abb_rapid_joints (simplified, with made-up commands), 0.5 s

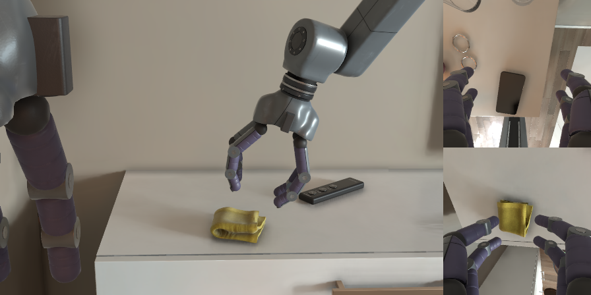R joints 3 136 -66 106 -5 26 -61, 396 -698 93, 31 -4 -95, -94 13 -32, 63, tips 22 -41 176, 22 41 176, -22 41 176, -22 -41 176. L joints 102 24 -89 77 -81 98 -36, 617 -12 276, 0 0 -100, 0 -100 0, 151, tips 22 88 176, 22 -88 176, -22 -88 176, -22 88 176. Torso joints 561. Camera 513 212 444, -5 -95 -29, -100 5 1
T_ROB_R: MoveAbsJ [3.1,136.4,-66.5,106.4,-5.0,25.7,-61.5], v10, fine, tool0;
T_ROB_R: g_MoveTo 62.7;
T_ROB_R: Set_thumb [21.9,-40.7,176.2];
T_ROB_R: Set_index [22.1,41.1,175.8];
T_ROB_R: Set_middle [-22.1,40.8,176.2];
T_ROB_R: Set_ring [-22.1,-40.9,175.8];
T_ROB_L: MoveAbsJ [101.8,23.6,-89.0,76.6,-80.8,98.1,-36.3], v10, fine, tool0;
T_ROB_L: g_MoveTo 151.3;
T_ROB_L: Set_thumb [22.1,87.6,175.9];
T_ROB_L: Set_index [22.1,-87.6,175.9];
T_ROB_L: Set_middle [-22.1,-87.6,175.9];
T_ROB_L: Set_ring [-22.1,87.7,175.9];
Set_torso [560.6];

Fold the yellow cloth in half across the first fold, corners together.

T_ROB_R: MoveAbsJ [-13.4,141.4,-52.6,94.0,-11.6,45.4,-42.9], v150, fine, tool0;
T_ROB_R: g_MoveTo 62.0;
T_ROB_R: Set_thumb [21.8,-41.3,176.4];
T_ROB_R: Set_index [22.1,40.6,175.7];
T_ROB_R: Set_middle [-22.1,41.2,176.2];
T_ROB_R: Set_ring [-22.1,-41.1,175.9];
T_ROB_L: MoveAbsJ [101.8,23.6,-88.9,76.6,-80.8,98.2,-36.3], v10, fine, tool0;
